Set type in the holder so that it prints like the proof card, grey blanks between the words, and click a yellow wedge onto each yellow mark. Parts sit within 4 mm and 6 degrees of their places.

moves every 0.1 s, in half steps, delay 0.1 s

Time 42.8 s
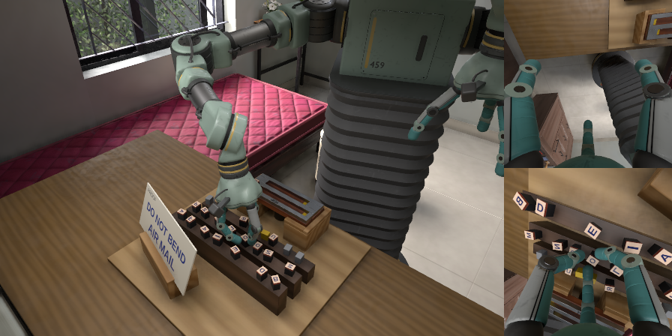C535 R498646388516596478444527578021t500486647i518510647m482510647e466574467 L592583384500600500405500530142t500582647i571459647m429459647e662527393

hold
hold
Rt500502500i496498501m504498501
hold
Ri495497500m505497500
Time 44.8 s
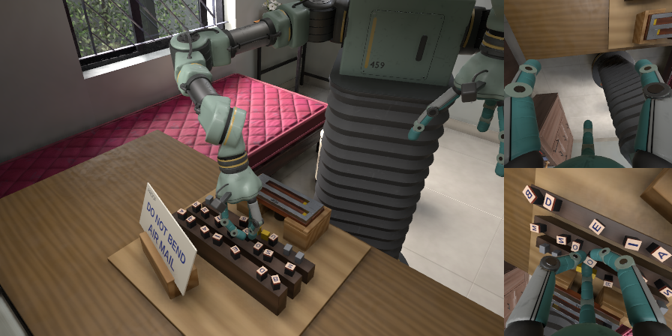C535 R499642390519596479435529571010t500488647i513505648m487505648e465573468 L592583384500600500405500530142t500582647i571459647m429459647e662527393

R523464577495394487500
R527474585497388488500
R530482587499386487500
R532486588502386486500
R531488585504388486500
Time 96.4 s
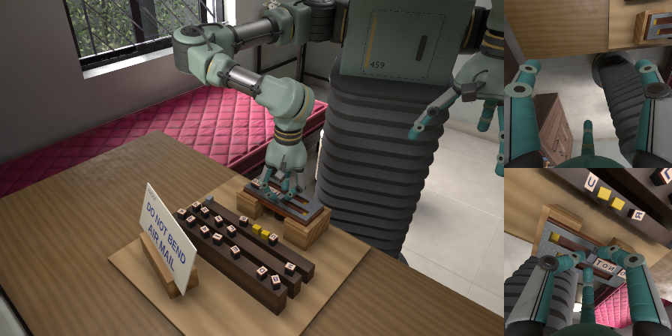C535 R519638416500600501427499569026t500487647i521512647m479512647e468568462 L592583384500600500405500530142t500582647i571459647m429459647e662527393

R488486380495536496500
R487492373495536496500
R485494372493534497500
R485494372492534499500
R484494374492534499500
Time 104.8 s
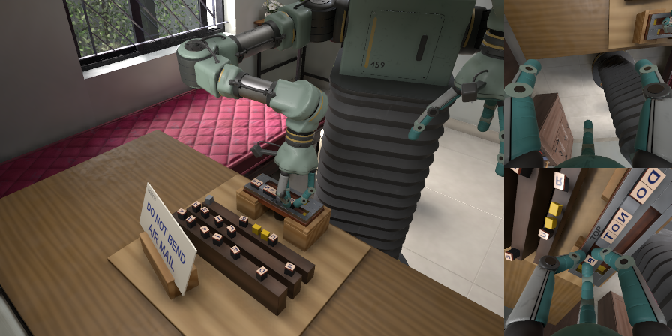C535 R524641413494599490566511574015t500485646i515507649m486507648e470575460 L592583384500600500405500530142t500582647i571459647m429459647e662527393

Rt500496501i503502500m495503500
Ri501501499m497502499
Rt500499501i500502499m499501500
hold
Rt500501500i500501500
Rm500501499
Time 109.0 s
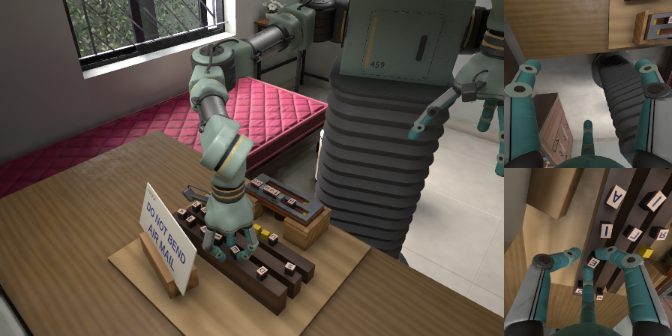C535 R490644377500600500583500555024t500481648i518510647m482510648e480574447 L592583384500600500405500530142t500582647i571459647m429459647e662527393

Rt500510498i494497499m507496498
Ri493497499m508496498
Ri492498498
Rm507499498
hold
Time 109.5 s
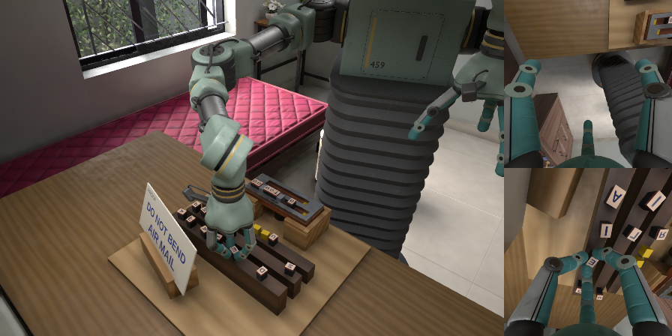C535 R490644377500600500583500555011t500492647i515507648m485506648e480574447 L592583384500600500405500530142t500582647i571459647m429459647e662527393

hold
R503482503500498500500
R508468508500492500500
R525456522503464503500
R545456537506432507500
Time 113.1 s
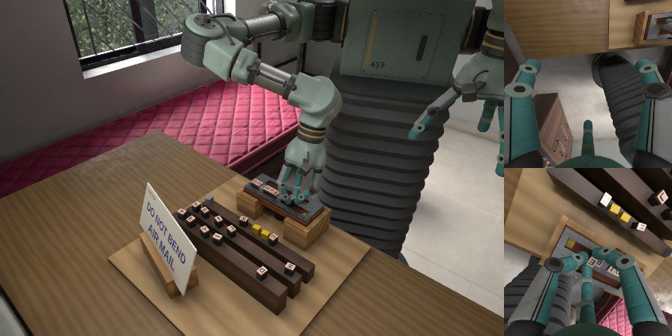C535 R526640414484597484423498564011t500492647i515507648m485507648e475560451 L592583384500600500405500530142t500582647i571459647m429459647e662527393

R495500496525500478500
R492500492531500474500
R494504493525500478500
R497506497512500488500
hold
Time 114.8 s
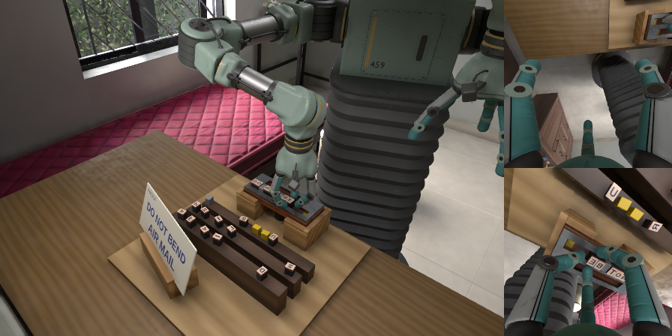C535 R525641413500600502423499564025t500486647i521511647m479511647e472562455 L592583384500600500405500530142t500582647i571459647m429459647e662527393

Rm500501499
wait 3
R501484503i501500500
R493474501
R459472500496506498500
R418480498495510496500
R386488497493514495500
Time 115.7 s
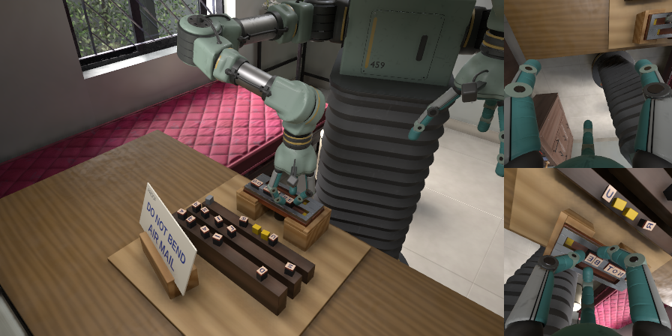C535 R523638413500600501424500565026t500486647i521512647m479512646e471561457 L592583384500600500405500530142t500582647i571459647m429459647e662527393

R369494496493514495500
R363498496493514495500
R365500495493514495500
R372500495493512495500
R384502496494512498500
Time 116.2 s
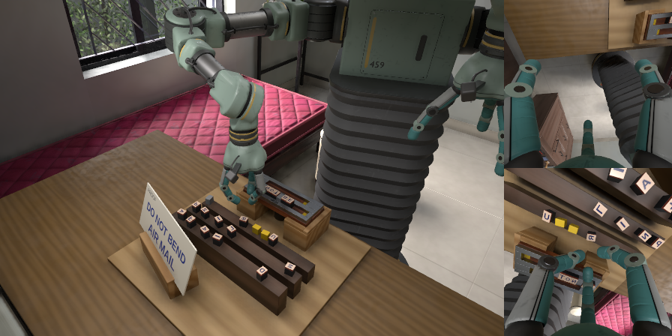C535 R495637412505600496431506572026t500486647i522512647m479512646e461561475 L592583384500600500405500530142t500582647i571459647m429459647e662527393

R403506498494510498500
R427510497496508500500
R457514499
R483514499497502501500
R497510501
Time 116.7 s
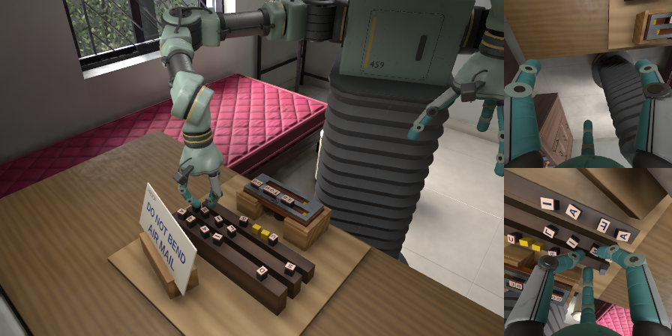C535 R474640410507599492437510577026t500486647i522512647m479512646e458563483 L592583384500600500405500530142t500582647i571459647m429459647e662527393

hold
hold
hold
Ri497498500m503498500
hold
Ri497499500
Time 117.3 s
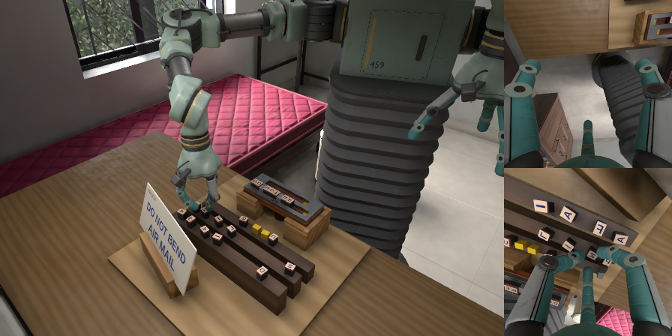C535 R474641410506599492437511577024t500486647i520511647m480511646e458563483 L592583384500600500405500530142t500582647i571459647m429459647e662527393

hold
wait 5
R504506502500502500500
R504516502
R504522502
R502522501
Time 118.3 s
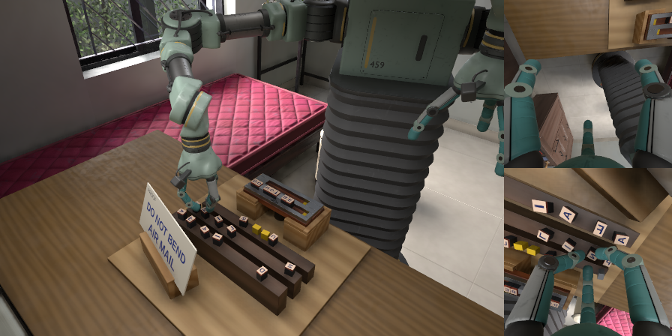C535 R474643410506599492437511577021t500486647i518511647m482510646e458564483 L592583384500600500405500530142t500582647i571459647m429459647e662527393

R502516501
R504510502
R504504502
hold
hold
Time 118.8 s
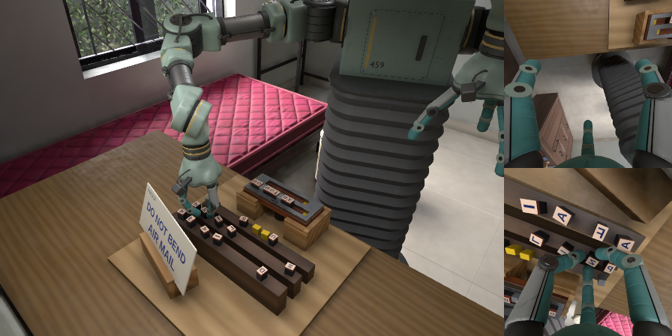C535 R474647410507599492438511577021t500486647i518511647m482510646e459566482 L592583384500600500405500530142t500582647i571459647m429459647e662527393

hold
Rt500502500i496497501m504498501
hold
Ri495497501m504498501
Ri494497499m506497499
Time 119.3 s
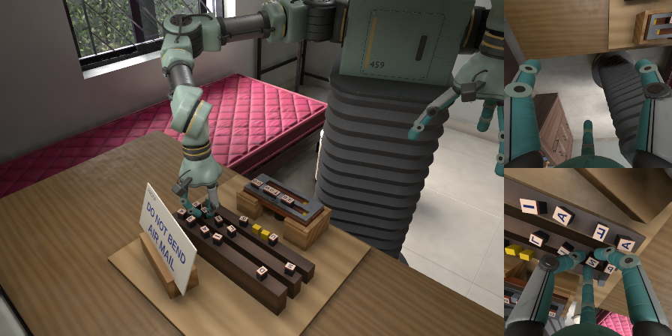C535 R474647410506599492437511577017t500487647i516509648m484509647e459566482 L592583384500600500405500530142t500582647i571459647m429459647e662527393

Ri493496498m507496499
Ri492496497m507496498
Ri491497496m508497497
Ri492498497
hold
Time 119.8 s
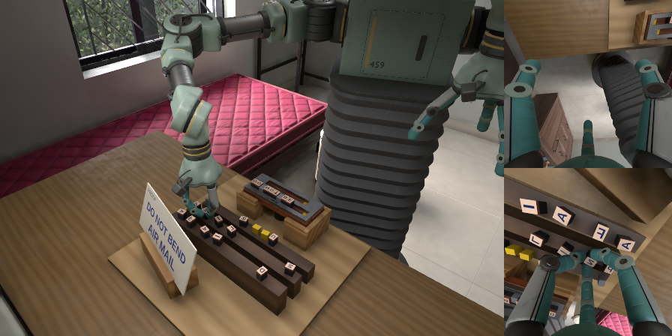C535 R474647410506599492437511577011t500488647i512505647m487506648e459566482 L592583384500600500405500530142t500582647i571459647m429459647e662527393

hold
R504484502m507499497
R508468501500504500500
R534454502497528497500
R565448502493554495500e498484506
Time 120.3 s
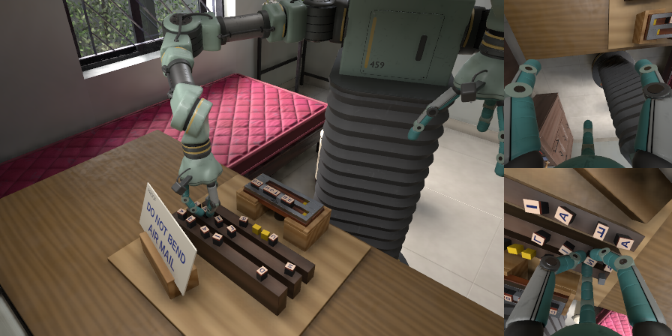C535 R474645410506599492438511578010t500488647i513505648m487505648e459565482 L592583384500600500405500530142t500582647i571459647m429459647e662527393

R593454501490574493500e501492498
R611462500488582493500e504494485
R623474498487584494500e510506465 Le496504498
R625480497487586494500
R628486496486586496500
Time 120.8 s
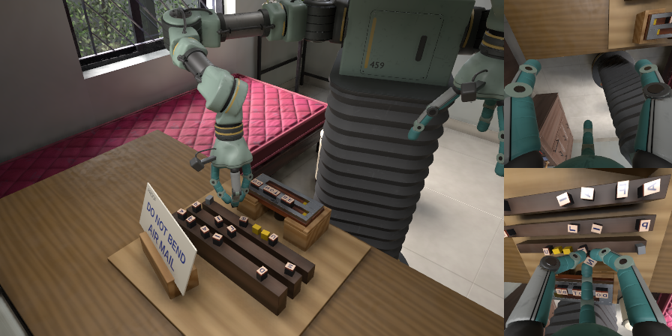C535 R493636410504598481484519597010t500488647i512505648m487506648e459563481 L592583384500600500405500530142t500582647i571459647m429459647e662528393

R630490497486588498500
R627494498487586501500
R619496496488582503500
R597500498489570504500
R574506499492554503500
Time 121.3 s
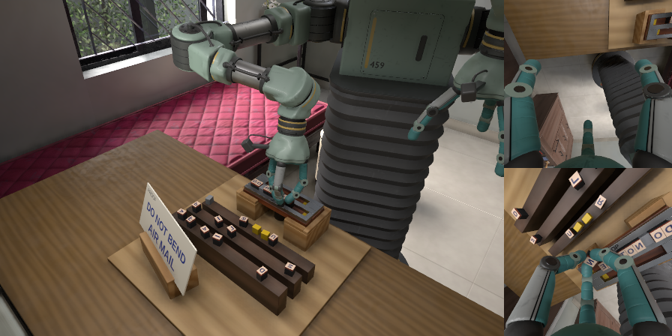C535 R520634408489596473545529585010t500488647i512505648m487506648e468567461 L592583384500600500405500530142t500582647i571459647m429459647e662528393

R545512502495534502500
R521516502
R506512502
hold
hold
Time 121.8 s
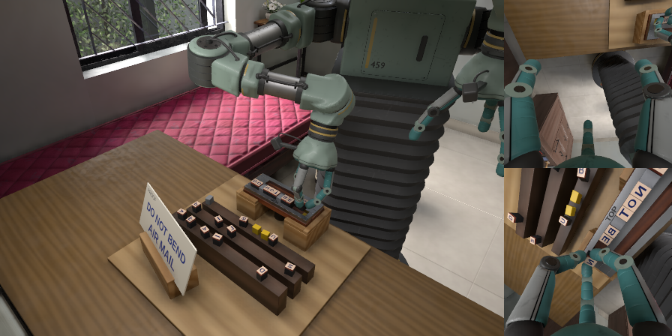C535 R530637408480594474564533569010t500488647i512505648m487506648e478571449 L592583384500600500405500530142t500582647i571459647m429459647e662527393

hold
R501506503
R502512505497500501500
R503510508
R507504509498500499500
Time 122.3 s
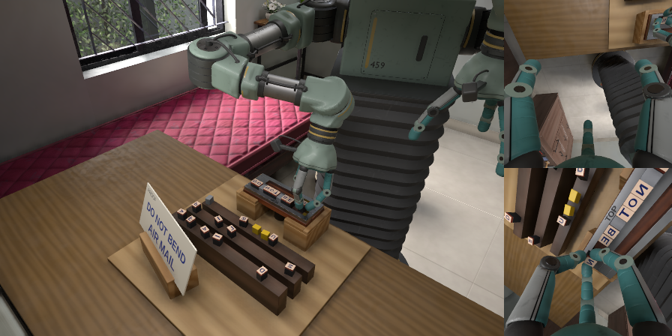C535 R530639408480594474564533569010t500488647i512505648m487506648e478572449 L592583384500600500405500530142t500582647i571459647m429459647e662528393

R506498507508500492500
R502498501515500485500
R496500494525500478500
R492502492529500473500
R492504492522500479500
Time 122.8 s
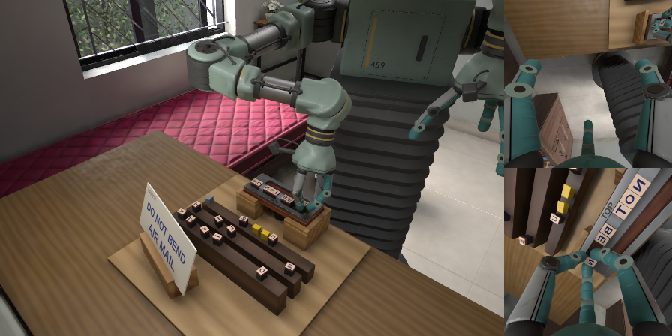C535 R531640409487597480566523571010t500488647i512505648m487505648e476573451 L592583384500600500405500530142t500582647i571459647m429459647e662528393

R495506496512500488500
R498506499
hold
hold
hold
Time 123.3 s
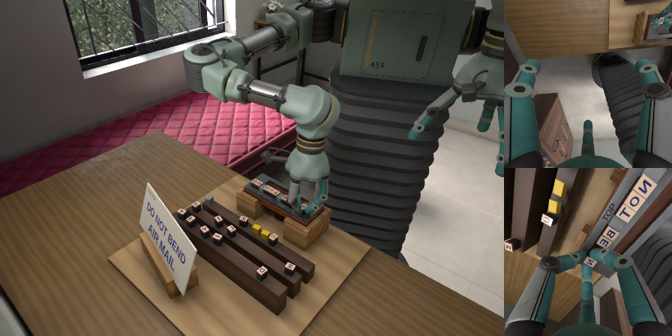C535 R530641408497599491568509573010t500488647i512505648m487505648e475575453 L592583384500600500405500530142t500582647i571459647m429459647e662528393

hold
Rt500493500i505503500m496503500
hold
Rm496502500
Ri503502500m496502499
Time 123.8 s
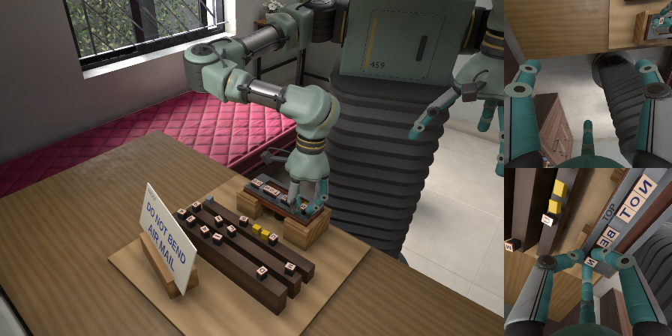C535 R530641408496599490568509573018t500483647i515507647m485507647e475575453 L592583384500600500405500530142t500582647i571459647m429459647e662528393

Ri500502500m496503500
Rm496504500
Rm497503500
hold
hold
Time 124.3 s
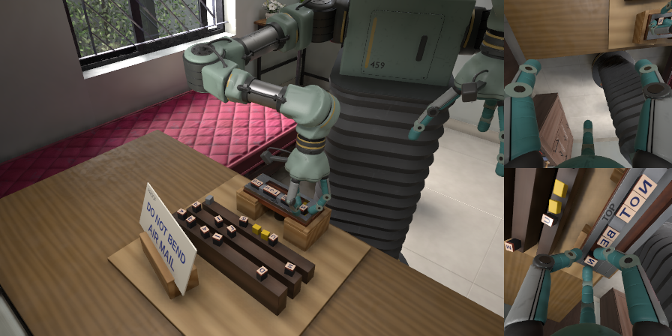C535 R530641408496599490568509573025t500481647i517509647m479511647e475575453 L592583384500600500405500530142t500582647i571459647m429459647e662528393

R498484504
R495472502500506500500i500500499
R486468483502532501500
R474474459503560499500
R461482433505586498500
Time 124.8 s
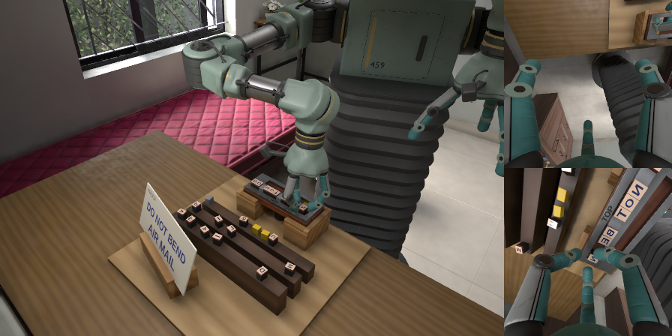C535 R528637406495600491575509565025t500481647i516509647m479512647e474573453 L592583384500600500405500530142t500582647i571459647m429459647e662528393

R452488419504598495500
R447492410504604495500
R444494407502606494500
R442494406501606494500
R442496406500604496500
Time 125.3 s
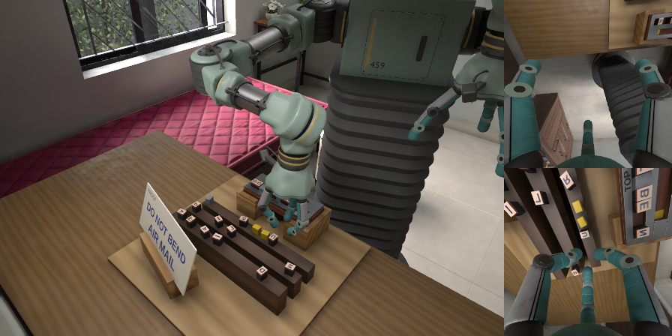C535 R517636387496600499600504496025t500481647i517509646m479512647e480575448 L592583384500600500405500530142t500582647i571459647m429459647e662528393

R446498414500600496500
R452500423499590497500
R461502438497576497500
R470504452496558498500
R482510475496536498500
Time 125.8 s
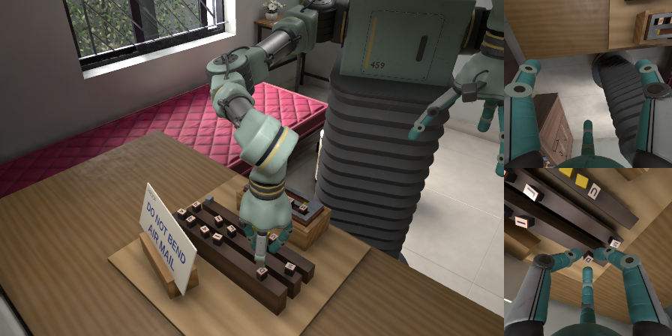C535 R506636369500600501574501432026t500481647i517509646m478512647e490576439 L592583384500600500405500530142t500582647i571459647m429459647e662527393

R493512491
R500510500
hold
hold
R501498503
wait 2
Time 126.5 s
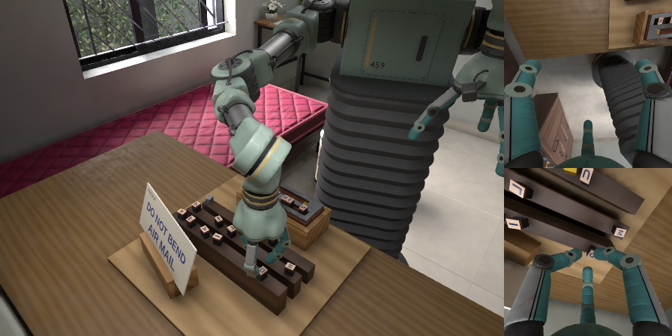C535 R504638367500600500566500425026t500481647i517509646m478512647e492578437 L592583384500600500405500530142t500582647i571459647m429459647e662527393

hold
R500496504
hold
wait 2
R500506504500498500500t500497500i503502500m502499500
R500516504
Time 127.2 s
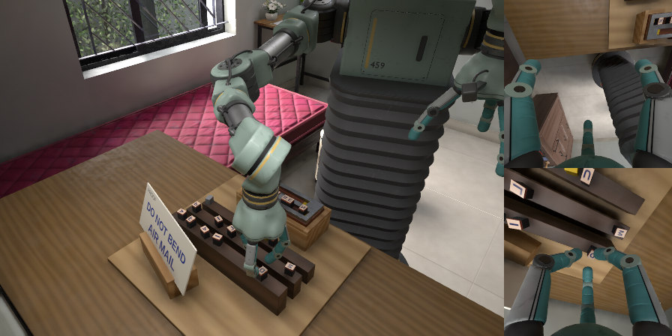C535 R504638367500600500566500425026t500481647i517509646m479512647e492578437 L592583384500600500405500530142t500582647i571459647m429459647e662527393

R500522504
R501522503
R503516503
R501510503
R501504503
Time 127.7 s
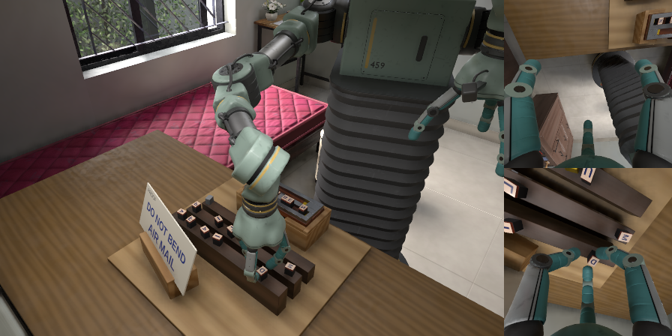C535 R504643367500600500566500425028t500478647i519511646m480511647e493581437 L592583384500600500405500530142t500582647i571459647m429459647e662527393

hold
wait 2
Rt500506501i496498501m505498501
hold
Rt500506501i496498500m505498500
Rt500508500i494497500m507496499
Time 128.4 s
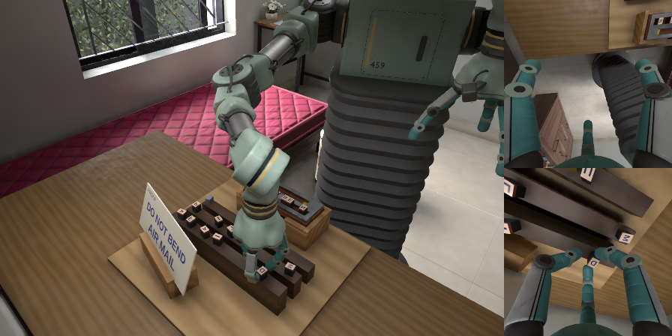C535 R504644367500600500566500425022t500482648i517510647m483510648e493581437 L592583384500600500405500530142t500582647i571459647m429459647e662527393

Rt500508499m507496498
Ri495498500m507496498
Ri493498499m508497497
Ri492498498
Rm507499498
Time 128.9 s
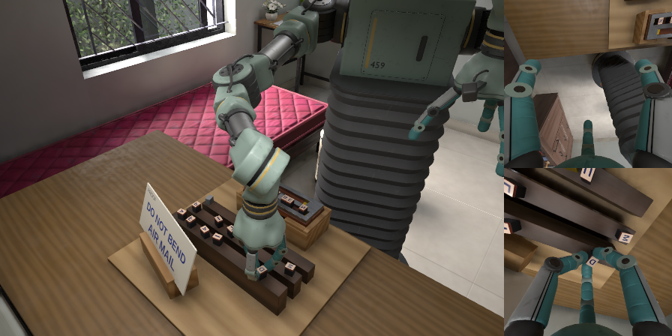C535 R504644367500600500566500425012t500491647i516508649m486506648e493581437 L592583384500600500405500530142t500582647i571459647m429459647e662527393

Rm507500498
hold
hold
R503486503500498500500
R504472506500492500500
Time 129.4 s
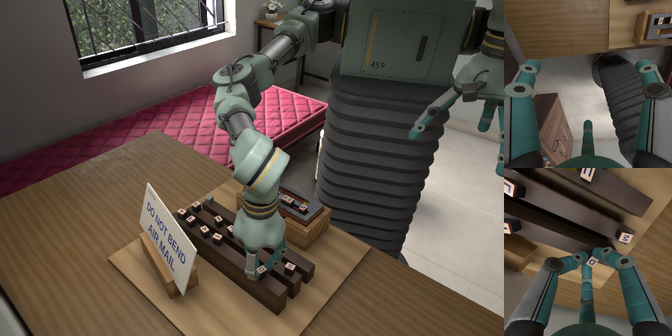C535 R504644367500600500566500425011t500492647i515508649m486506648e493581437 L592583384500600500405500530142t500582647i571459647m429459647e662527393

R510466513503466499500
R517468522503438497500
R526476531506412496500
R530478537506400496500
R533482540508394497500
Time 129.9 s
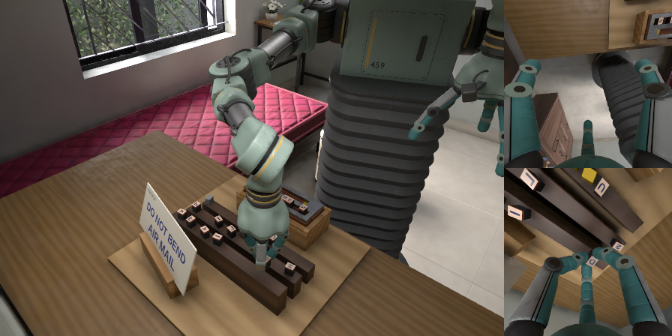C535 R507639370501600502586500450011t500492647i515508649m486506648e491577438 L592583384500600500405500530142t500582647i571459647m429459647e662527393

R536486544508392497500
R538488544510392498500
R539490547509394499500
R539490547508394501500
R540492548508394501500
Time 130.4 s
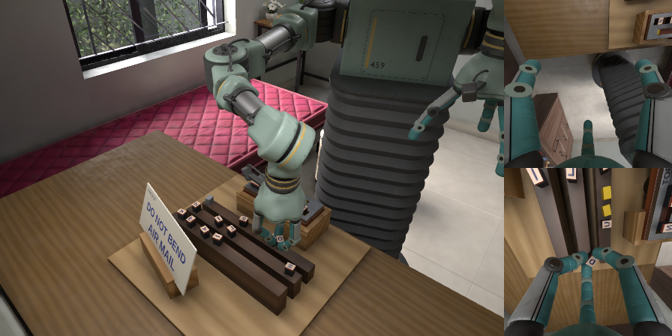C535 R514636379498600508596499529011t500492647i515508649m486506648e488571439 L592583384500600500405500530142t500582647i571459647m429459647e662527393

R540492548509392504500
R540494548508392506500
R540494548507392505500
R540494548506394507500
R540496548504394506500
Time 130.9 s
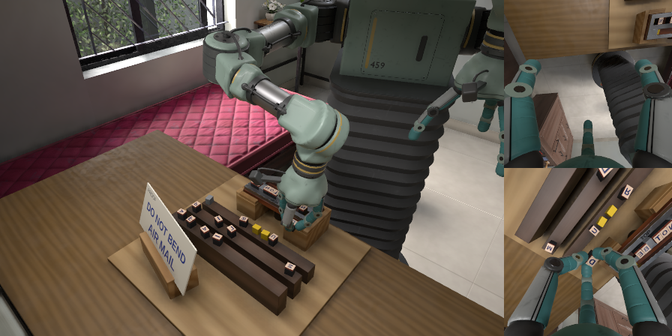C535 R522635389487599509544498590011t500492647i515508649m486506648e487564439 L592583384500600500405500530142t500582647i571459647m429459647e662527393

R540496550503394508500
R538498549501394507500
R536498548499394506500
R533500545499400506500
R529500539498408506500
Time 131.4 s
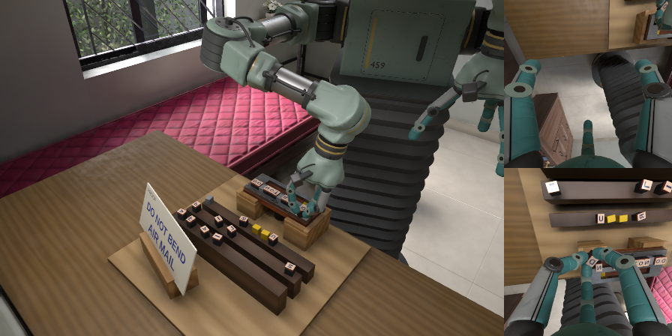C535 R531635399479598496464496593011t500492647i515508649m486506648e487558439 L592583384500600500405500530142t500582647i571459647m429459647e662527393

R523502532498426506500
R518506525498444504500
R511512515499468502500
R505514509
R501512503500496500500
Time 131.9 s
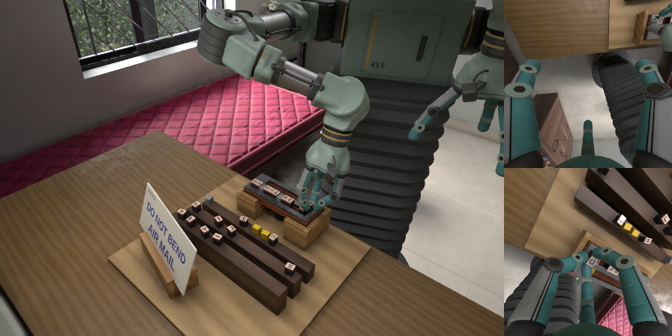C535 R536636405481597483421495561011t500492647i515508649m486506648e486555440 L592583384500600500405500530142t500582647i571459647m429459647e662528393

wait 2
R501498503
hold
R500498504
R497500507496500498500
R492500509493500497500
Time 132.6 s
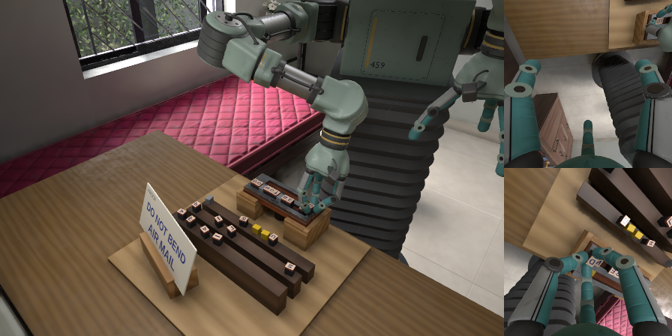C535 R536638405481597483420495560011t500492647i515508649m486506648e486556440 L592583384500600500405500530142t500582647i571459647m429459647e662528393

R487500514
R484500517
R482498521
R483498519
R486496513
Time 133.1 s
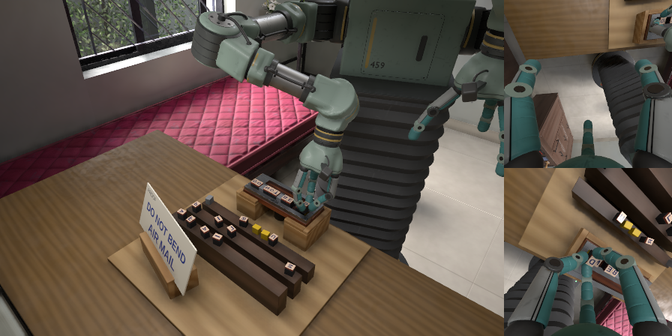C535 R533638407483596480420498560011t500492647i515508649m486506648e482557444 L592583384500600500405500530142t500582647i571459647m429459647e662528393

R492498509
R497502507
R502506505
R506506507
R508504508
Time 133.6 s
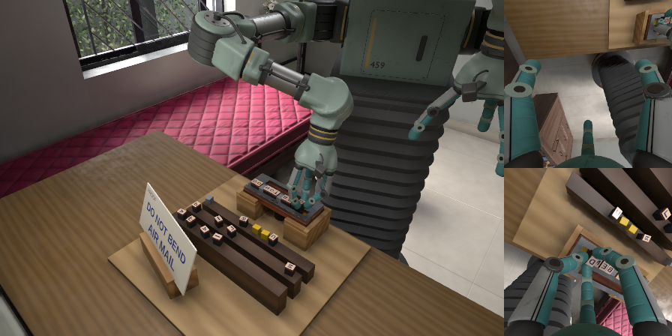C535 R531639409483596480420498560011t500492647i515508649m486506648e480557446 L592583384500600500405500530142t500582647i571459647m429459647e662528393

R504500506507500494500
R499498502514500487500
R494498498525500476500
R493500495531500472500
R493504495525500478500
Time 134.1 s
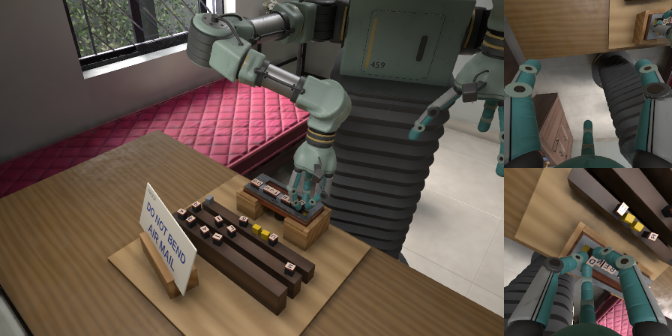C535 R531640410489599487420499560011t500492647i516507649m486506648e479559447 L592583384500600500405500530142t500582647i571459647m429459647e662528393

R497506497
R500504500
hold
hold
hold
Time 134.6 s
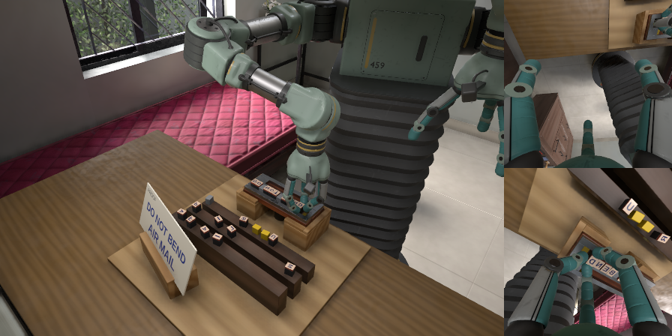C535 R531641409499600498420500560011t500492647i516507649m486506648e477561449 L592583384500600500405500530142t500582647i571459647m429459647e662527393

hold
hold
hold
R502498501
hold
